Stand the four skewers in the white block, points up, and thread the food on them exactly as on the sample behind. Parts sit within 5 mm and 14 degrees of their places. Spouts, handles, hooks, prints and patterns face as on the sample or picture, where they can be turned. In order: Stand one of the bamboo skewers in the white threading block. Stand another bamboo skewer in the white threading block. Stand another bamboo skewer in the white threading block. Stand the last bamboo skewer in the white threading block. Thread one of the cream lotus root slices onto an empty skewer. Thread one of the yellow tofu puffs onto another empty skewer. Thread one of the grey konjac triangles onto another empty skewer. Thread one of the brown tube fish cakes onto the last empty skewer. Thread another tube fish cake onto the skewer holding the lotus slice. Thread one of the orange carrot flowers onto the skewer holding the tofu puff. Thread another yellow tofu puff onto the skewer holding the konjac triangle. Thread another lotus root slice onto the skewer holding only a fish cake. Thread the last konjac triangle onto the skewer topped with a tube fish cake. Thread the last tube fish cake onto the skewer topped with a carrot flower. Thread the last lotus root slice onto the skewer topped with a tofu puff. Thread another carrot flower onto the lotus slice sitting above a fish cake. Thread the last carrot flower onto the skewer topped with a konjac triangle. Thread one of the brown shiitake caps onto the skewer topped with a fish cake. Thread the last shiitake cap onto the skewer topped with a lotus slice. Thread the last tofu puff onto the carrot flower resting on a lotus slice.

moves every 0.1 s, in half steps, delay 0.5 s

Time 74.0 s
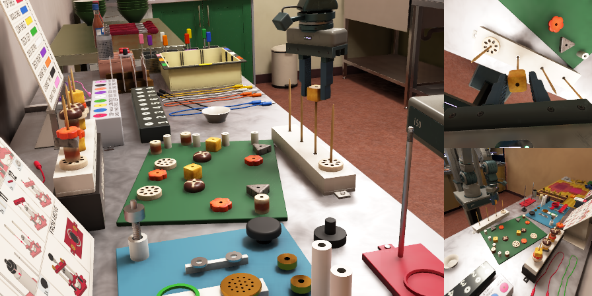C520 R542563495500600500433501575036e607445502

R503478503
hold
hold
hold
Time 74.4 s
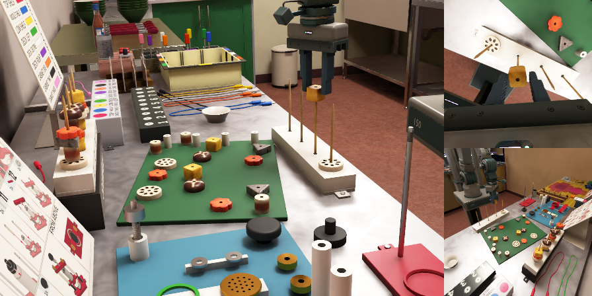C520 R543558496500600500433500575036e612444504

hold
hold
hold
R500500500500500500477
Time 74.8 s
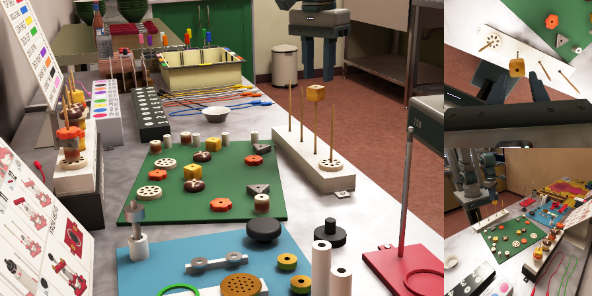C520 R544555497500600500433500575036e614443504

hold
hold
hold
hold
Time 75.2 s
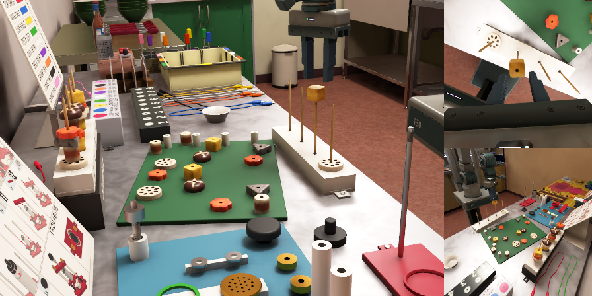C520 R544555496500600500433500575036e614443504

R500508500
R500516500
R500520500
R500522500
R500526500
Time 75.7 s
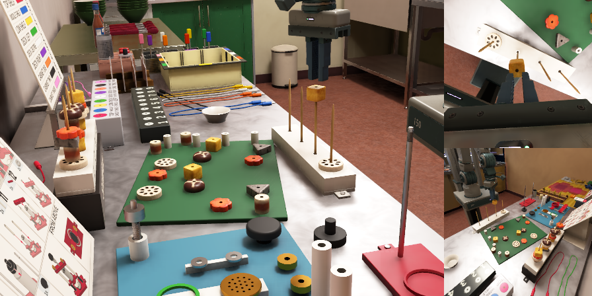C520 R544555496500600500433500575013e614443504

R500532500
R500534500
R500532500
R500532500504500498500
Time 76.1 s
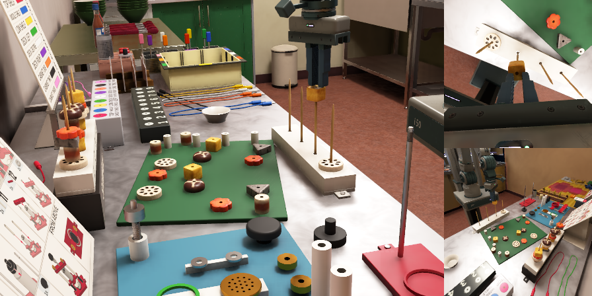C520 R543559496500600500433500575013e611444503

R500532500507500495500
R500532500509500489500
R500530503514500483500
R500530500519500480500e447526461
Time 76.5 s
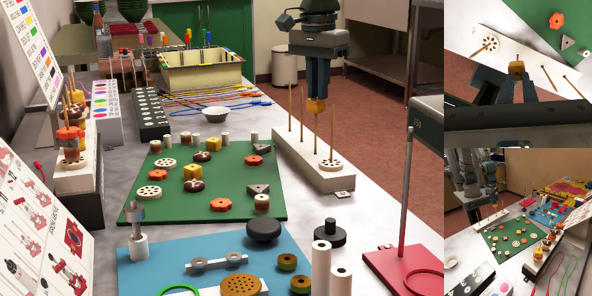C520 R544566496500600500433501575013e606445503

R500530497521498478500
R501530498522498477500
R499532502522500477500
R500532500519502480500
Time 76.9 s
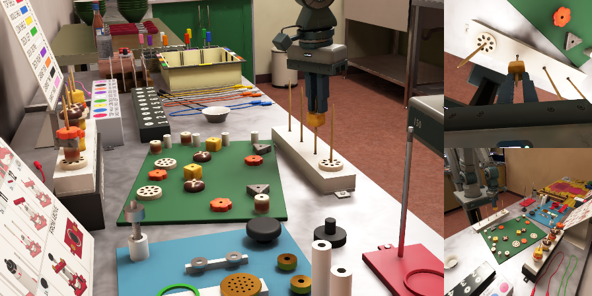C520 R544572497508599507433500575013e598449499

R501530498516500484500
R500524500508500491500
R500520500504500495500
R500516500
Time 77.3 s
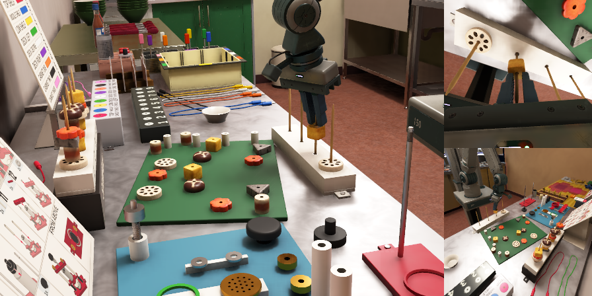C520 R543580496527593524433500574013e585456490

R500512500
R500512500
R500510500
R500510500
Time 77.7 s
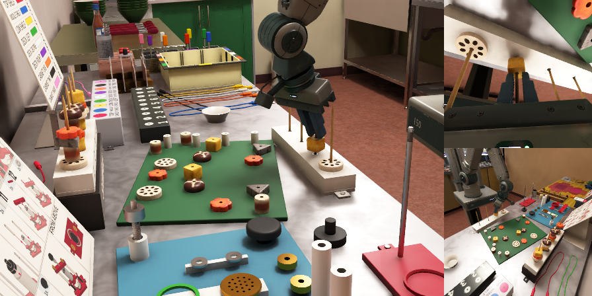C520 R544584496533590529433500574013e578462486

hold
hold
R500496500
R497486497500500500536
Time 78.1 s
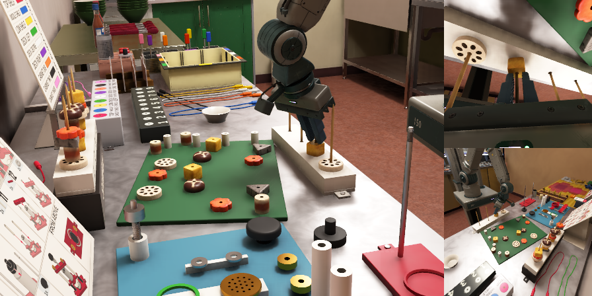C520 R543586496533590530433500574013e577463485

R486484486
R471490476499500502500
R460498480496500502500
R455502494495500503500
R450508523492502509500
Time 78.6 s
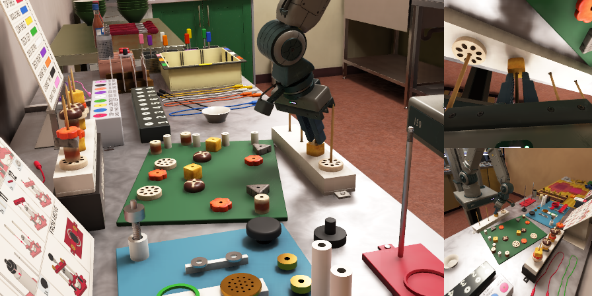C520 R543585496533590530433500574015e578463485

R445514551487502515500
R443516569481502520500
R445516576478502523500
R449516575482502522500
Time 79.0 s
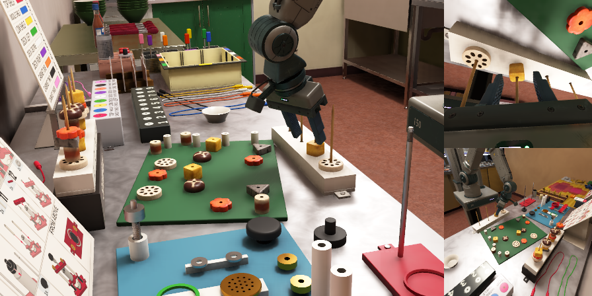C520 R537584492532591528433500574049e575465485

R454514566486502517500
R465512549492500509500
R478508533498500506500
R489504514
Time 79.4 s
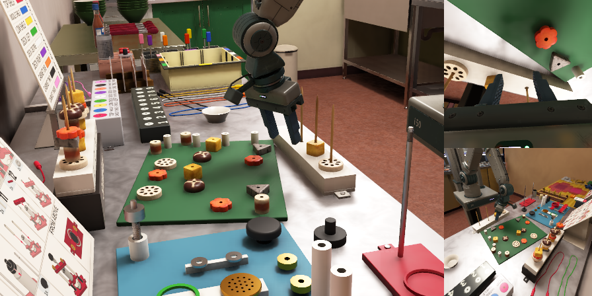C520 R525587504521596518434501575049e571465496

R496500505500500500500
hold
hold
R503518497500500500497
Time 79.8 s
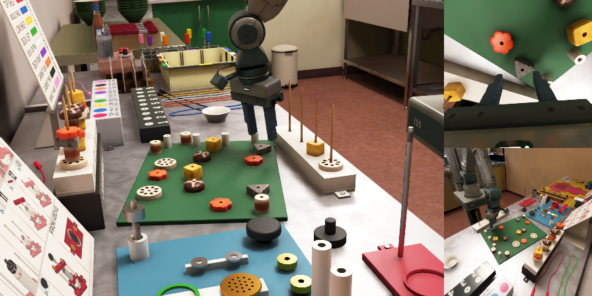C520 R516590517511599509435500576049e569467505

R503538497500498500496
R500544497
R500536500500500500497
R500520500
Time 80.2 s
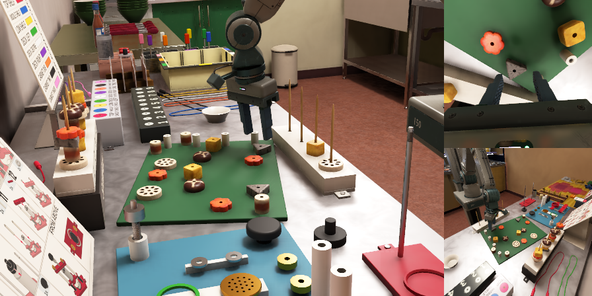C520 R515590518511599509435500576049e568467505

hold
hold
R500498500500500500497
hold
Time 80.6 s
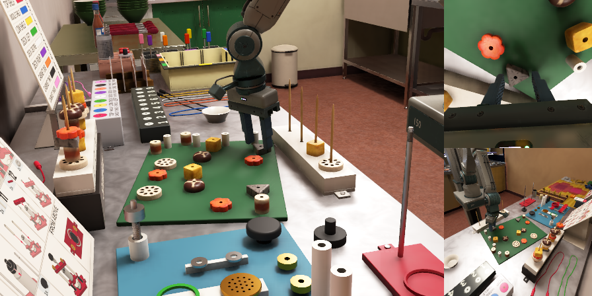C520 R515597517511599509434500575042e564471505

R500500500500500500497
hold
hold
hold
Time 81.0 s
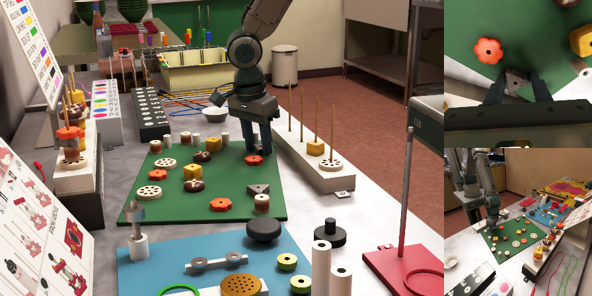C520 R515599517511599509434500575039e564472505

R500484500
R500464500500502500500
R504446501500508500500
R507438501500516500500
R510442500500526500500
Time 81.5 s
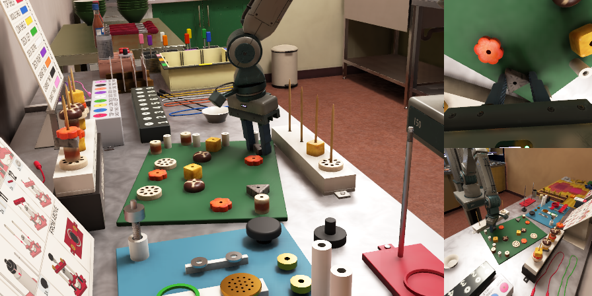C520 R515599517511599509434500575037e564472505

R510450500500532500500
R510458500500536500500
R512464502500536500500
R512466502500536500500
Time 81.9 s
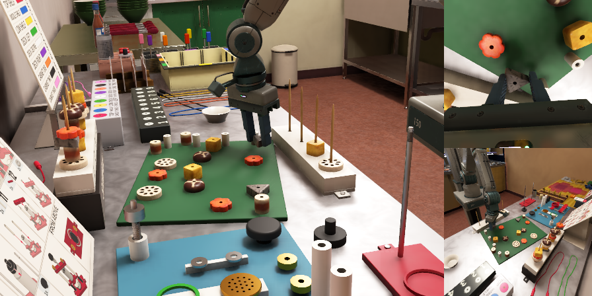C520 R516588517511599508439500579037e569466505

R513468500500536500500
R513468500501534498500
R513468500500534497500
R513468500498536499500
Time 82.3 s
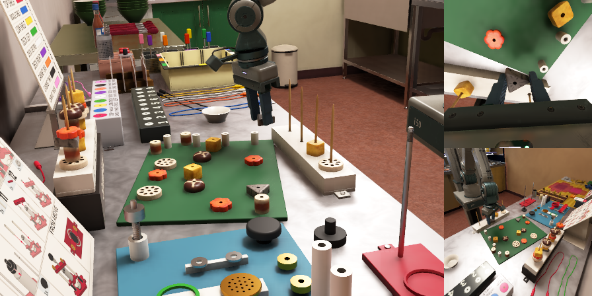C520 R518580517512599506458500591037e575461504

R513466500500536500500
R516466500500536500500
R517464498500536500500
R524460499500534500500
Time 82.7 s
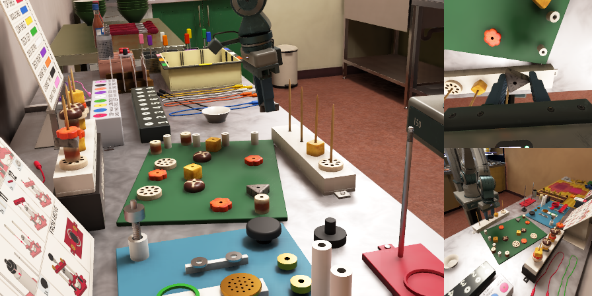C520 R521572518514599502487500599037e580458504

R528458500500532500500
R534468500500522500500
R531480500
R520490501
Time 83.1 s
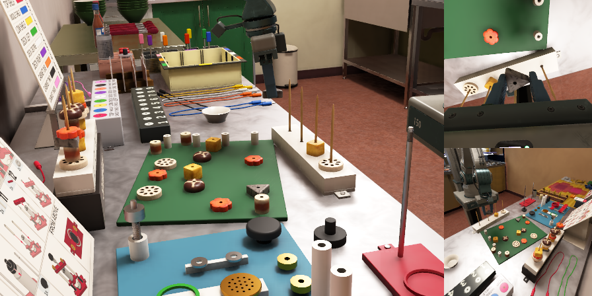C520 R524565518514599498512500599037e586454504

hold
R500500500
hold
hold
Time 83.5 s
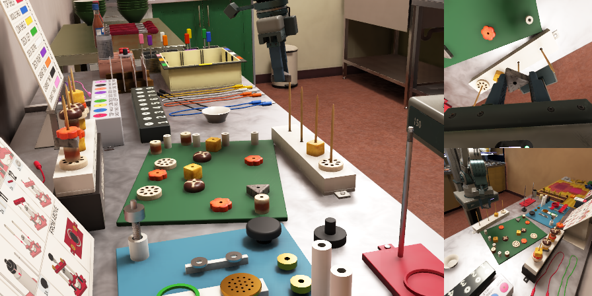C520 R530557517513599496531500595037e595449504

R515504494
R530510491
R533514491
R525520492
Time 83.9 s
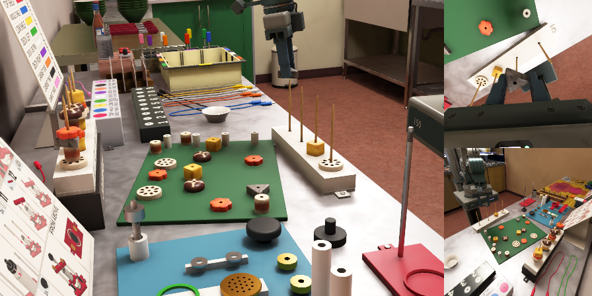C520 R532557517513599496531500595037e596449504

R514522496
R504520498
R500520500
R500518500500502500508
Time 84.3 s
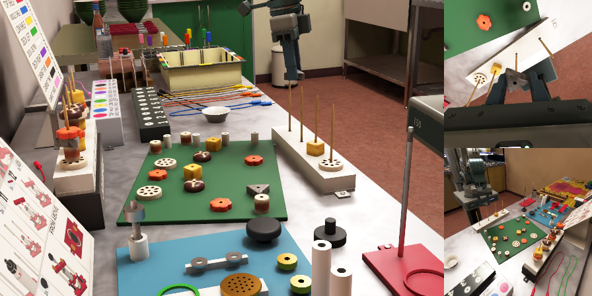C520 R537559516513599496530500595037e599448504

R500512500
hold
R500500500
R500496500
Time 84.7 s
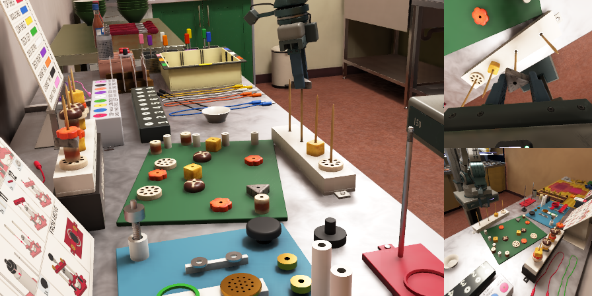C520 R538563515513599496530500595037e597448504

R500484500502500507500
R500470500506500515500
R501466496506500518500
R499470492504500517500
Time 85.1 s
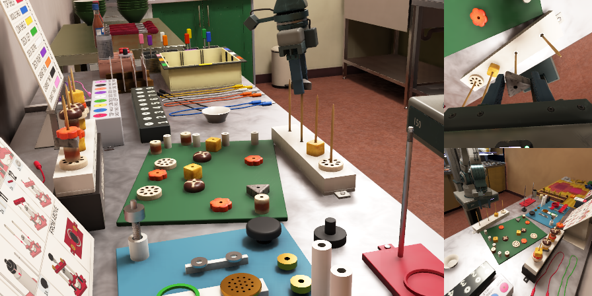C520 R539565515513599496531500595045e596449504

R498484493
hold
hold
hold
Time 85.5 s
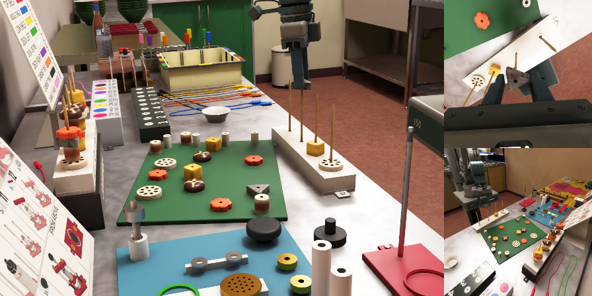C520 R538559515504600499531500595045e604446504

R502500501502500501468
hold
hold
R500500500
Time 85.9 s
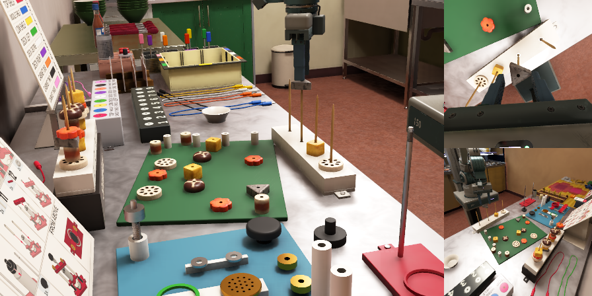C520 R538557514500600500531500595045e607445504

hold
R500506500
R500514500
R500520500
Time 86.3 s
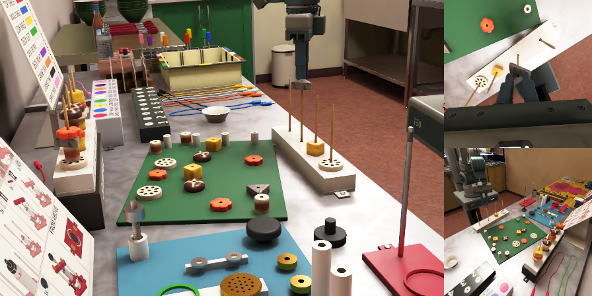C520 R538557514500600500531500595013e608445504

R500520500
R500524500
R500532500
R500534500
R502534501
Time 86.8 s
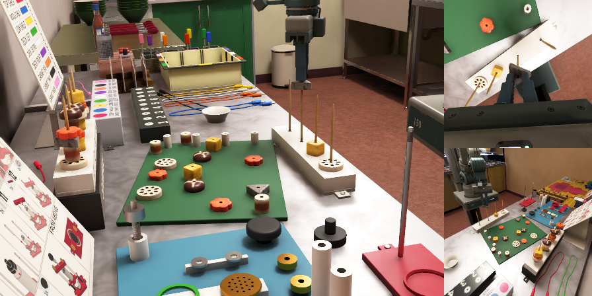C520 R538559514500600500531500595013e606445504

R503534500
R501534498e475510490
R500534500e473512488
R500534500
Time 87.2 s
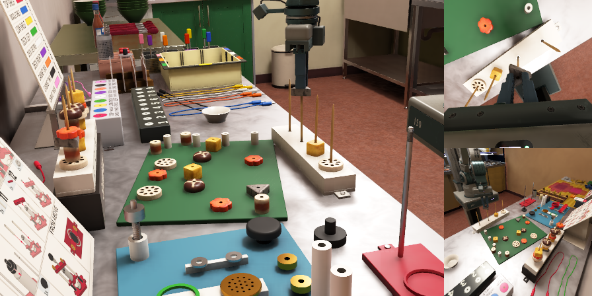C520 R538565514500600500531500595013e602447503

R500534500
R500534500
R501534498
R501534498
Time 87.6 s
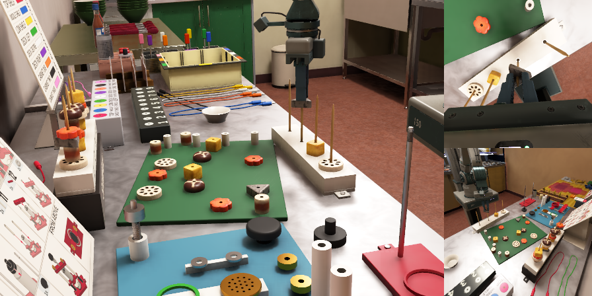C520 R538571514500600500531500595013e598448502

R500530500
R500524500
R500514500
hold
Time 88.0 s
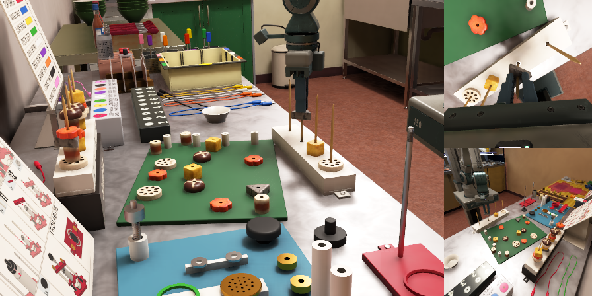C520 R538578514500600500531500595013e593451501

hold
R504498498496500492500
R510494498494500485500
R510492498492500478500
